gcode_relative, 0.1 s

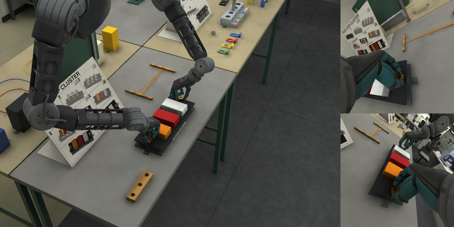R 250 -79 72, -1 1 -100, 41 91 0, 21, tips 14 28 124, 24 64 125, 6 64 125, -10 43 56. L 331 220 66, 0 -1 -100, 98 19 0, 22, tips 16 -26 124, 24 -64 125, 6 -64 126, -10 -43 56. Base. Camera 587 -1222 1280, -15 73 -67, 98 20 0

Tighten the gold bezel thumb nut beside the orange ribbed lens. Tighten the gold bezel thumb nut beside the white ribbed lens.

T1 G91 G1 X-0.7 Y0.2 Z1.4 A0.1 B0.0 C5.0 S29.6
T1 M100 (thumb) 0.0 -1.7 0.1
T1 M100 (index) -0.9 2.3 0.0
T1 M100 (middle) 0.0 2.2 -0.2
T2 G91 G1 X0.5 Y-0.1 Z3.4 A0.0 B0.0 C4.0 S30.3
T2 M100 (thumb) 0.3 2.2 0.2
T2 M100 (index) -0.2 -2.5 0.0
T2 M100 (middle) 0.0 -4.4 0.1
T2 M100 (ring) 0.0 0.0 1.1
